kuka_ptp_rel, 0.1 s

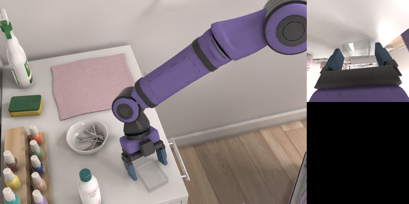R joints 78 74 16 61 6 64 -134, 539 -737 25, 23 39 -89, -87 50 0, 84. Camera 1002 -465 838, -61 -33 -72, -49 87 1

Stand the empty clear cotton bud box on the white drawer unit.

PTP_REL {A1 0.02, A2 -0.40, A3 0.04, A4 0.23, A5 0.02, A6 0.15, A7 0.10}
